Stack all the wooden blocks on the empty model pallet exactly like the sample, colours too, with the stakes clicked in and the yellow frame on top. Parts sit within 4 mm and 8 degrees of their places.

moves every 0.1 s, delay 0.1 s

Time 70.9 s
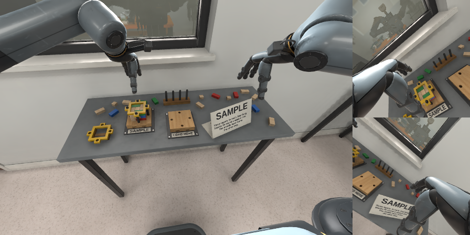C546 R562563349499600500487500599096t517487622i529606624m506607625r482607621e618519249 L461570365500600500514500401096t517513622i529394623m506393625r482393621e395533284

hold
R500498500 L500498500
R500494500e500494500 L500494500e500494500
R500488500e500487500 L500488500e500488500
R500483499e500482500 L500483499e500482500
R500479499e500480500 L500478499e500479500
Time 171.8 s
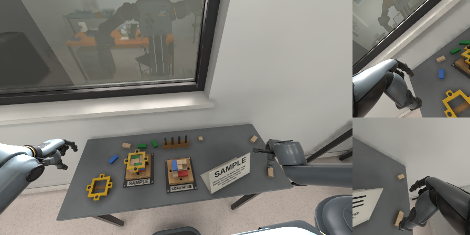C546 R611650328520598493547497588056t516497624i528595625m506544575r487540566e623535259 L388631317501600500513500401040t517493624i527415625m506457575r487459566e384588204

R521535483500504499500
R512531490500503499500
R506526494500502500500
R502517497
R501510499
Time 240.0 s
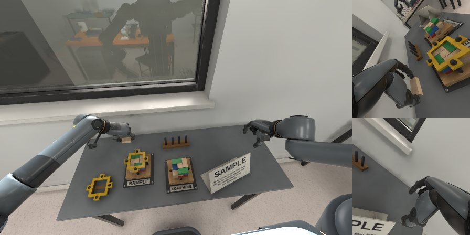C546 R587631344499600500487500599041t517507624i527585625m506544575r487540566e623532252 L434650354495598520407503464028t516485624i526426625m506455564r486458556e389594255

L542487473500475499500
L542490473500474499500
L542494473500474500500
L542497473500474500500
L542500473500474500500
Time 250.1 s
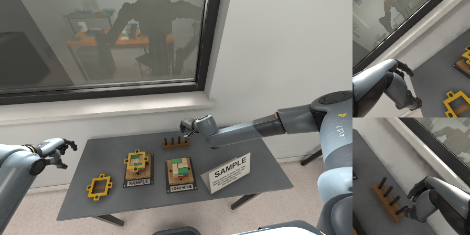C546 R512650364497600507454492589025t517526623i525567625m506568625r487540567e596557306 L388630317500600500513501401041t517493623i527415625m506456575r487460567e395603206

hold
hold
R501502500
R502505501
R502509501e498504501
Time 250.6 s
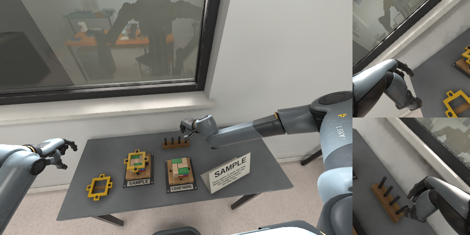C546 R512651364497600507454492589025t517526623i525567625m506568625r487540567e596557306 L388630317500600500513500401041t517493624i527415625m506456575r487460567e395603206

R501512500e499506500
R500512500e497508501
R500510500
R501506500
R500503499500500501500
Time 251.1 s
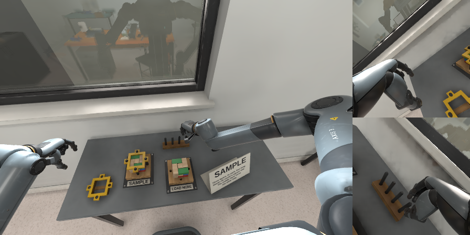C546 R513657364497600507454492589025t517526623i525567625m506568625r487540567e594560307 L388631317500600500513500401041t517493624i527415625m506456575r487460567e395603206

R500501500
hold
hold
R500500500
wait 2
Rt500504501i499494500m500495500
hold
Rt500505500i499494500m500494500
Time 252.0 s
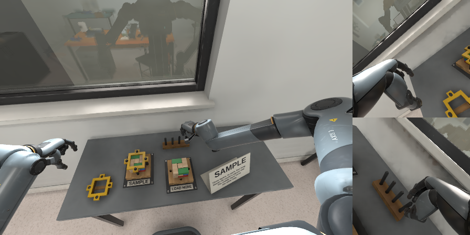C546 R513657364496600507454492589023t517527624i525566625m506567625r487540567e595561306 L388631317500600500513500401041t517493623i527415625m506456575r487460567e395603206

Rt500506500i499493500m500494500
Rt500506500i499494500m500494500
Rt500505500i499493500m500494500
Rt500506499i499494499m500494499
Rt500503499i500497499m500499499
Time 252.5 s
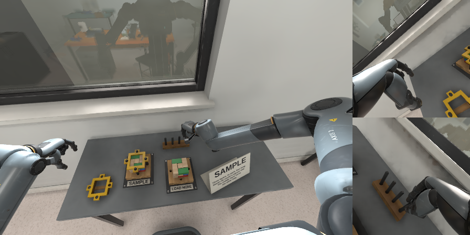C546 R513657364496600507454492589006t517534624i524556625m506557625r487540567e595561306 L388631317500600500513500401041t517493624i527415625m506456575r487460567e395603206

Rt501512496i500494497m500496497r500500498
Rt503522492i499490496m500492495r500500497
Rt504527489i499487495m500488494r500500497
Rm500488494r500500497
R500498500i499487494m500487494r500500497
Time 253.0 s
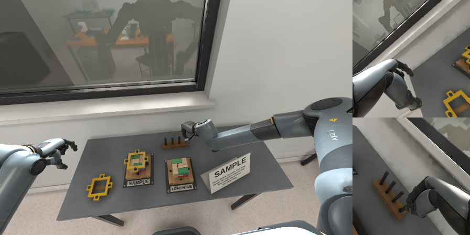C546 R513657364496600507454492589001t517537623i524554625m506556624r487540564e595561306 L388631317500600500513500401041t517493623i527415625m506456575r487460567e395603206

R500493500t503524489r500500497
R500485499r500500497
R499475498500499500500
R495468492500497500500r500501497
R489465481500495500500e506473497
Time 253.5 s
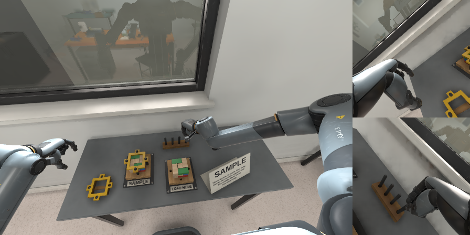C546 R512651364496600507454492588000t517538623i524553624m506556624r487540560e596557306 L388631317500600500513500401041t517493624i527415625m506456575r487460567e395603206

R484467470500493500500e503474497
R481473463499492500500t503524490r500501498e502481497
R479480460499492499500
R477485458500492500500
R477489457500492500500
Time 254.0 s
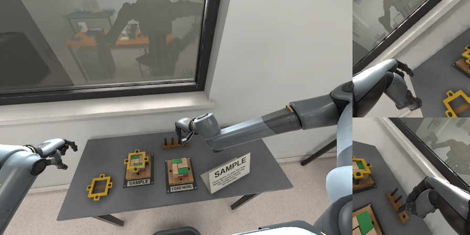C546 R504635348496600507443492582000t517538623i524553624m506556624r487542557e598546305 L388631317500600500513500401041t517493624i527415625m506456575r487460567e395603207

R477494456499491500500e494501505
R477500457499491500500e489505508
R479505462500492500500e489511509
R484513471500493500500e489515509
R491522482499495500500e491518506
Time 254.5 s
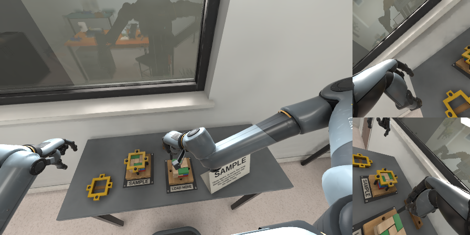C546 R492633325495600506431492572000t517538623i524553624m506556624r486542556e595548307 L388630317500600500513500401041t517493623i527415625m506456575r487460567e395603207

R496527492499497500500e493519504
R499527497
R500521499
R501514500
R500506500
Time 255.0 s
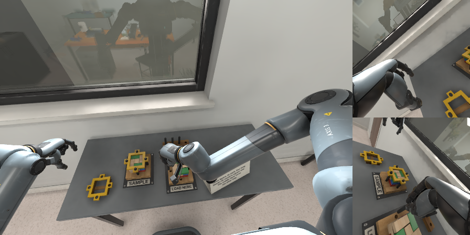C546 R489646320494600505427493568000t517538623i524553624m506556624r486542556e591558309 L388631317500600500513500401041t517493624i527415625m506456575r487460567e395603206

R500503500
hold
hold
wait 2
R502501500501500500500
R504502500
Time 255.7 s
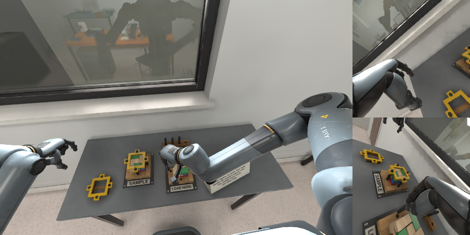C546 R489648320494600505427492568000t517538623i524553624m506556624r486542556e591560309 L388631317500600500513500401041t517493624i527415625m506456575r487460567e395603206

R505503500501500500500
R505503499502500499500
R503504499
R502505500
R501505501
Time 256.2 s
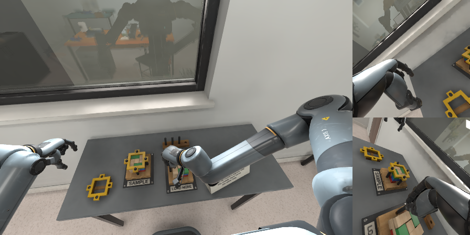C546 R491649320495600508427491568000t517538623i524553624m506556624r486542556e592561308 L388630317500600500513500401041t517493623i527415625m506456575r487460567e395603206

R501505500
R500505500
R500505500
R500505500
R500505500
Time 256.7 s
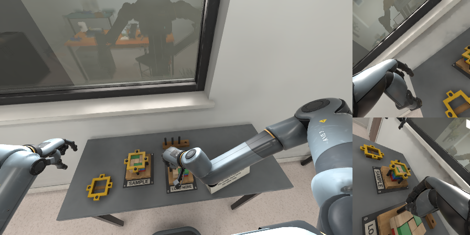C546 R492652320495600508427491568000t517538623i524553624m506556624r486542556e592563308 L388631317500600500513500401041t517493623i527415625m506456575r487460567e395603206

R500505500
R500504500i499488495m500486493r500501500e498499502
R500503500
R500503500
R500503499
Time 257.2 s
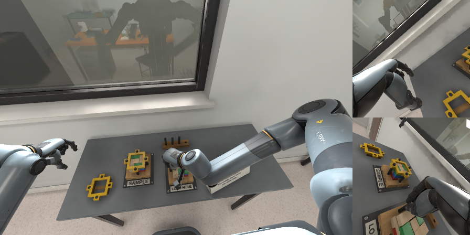C546 R492654320495600508427491568000t517538623i524553624m506556624r486543556e591564308 L388630317500600500513500401041t517493623i527415625m506456575r487460567e395603206

R500500500
R501500500
hold
hold
hold
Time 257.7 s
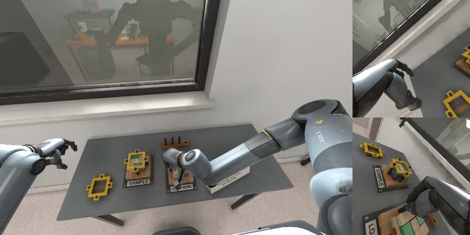C546 R492654320495600508427491568000t517538623i524553624m506556624r486543556e591564308 L388630317500600500513500401041t517493623i527415625m506456575r487460567e395603206

R500500500
hold
R500502500
R500505500
R501507499
R501509499
R502510500
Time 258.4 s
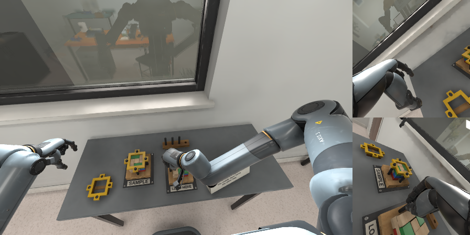C546 R491655320495600508427490568000t517538623i524553624m506556624r486543556e591565308 L388630318500600500513500401041t517493623i527415625m506456575r487460567e395603207

R502509501
R502509501i499488495m500488494
hold
R502506500
R502503501
R501500501
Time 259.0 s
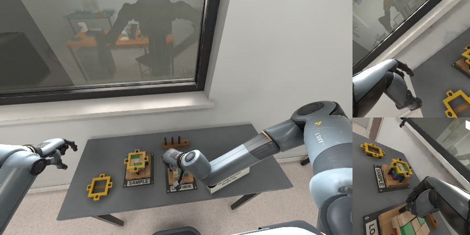C546 R491655320495599509427490568000t517538623i524553624m506556624r486543556e591566308 L388630318500600500513500401041t517493624i527415625m506456575r487460567e395603207

R501497500
R500497500
R500497500
hold
hold
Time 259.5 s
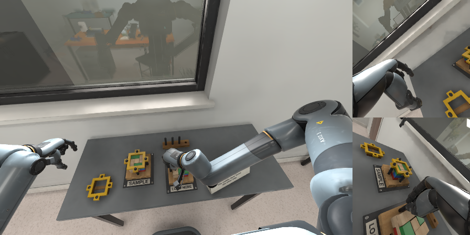C546 R492655320495600507427491568000t517538623i524553625m506557625r486543556e592565308 L388630317500600500513500401041t517493623i527415625m506456575r487460567e395603206

hold
Lt500503501i500496501m500500507
Lt500509500i501488500m500495525
Lt500516499i502484499m500470544
Lt500516498i501485498m500448540
Lm500448522
Li500496499m500464506
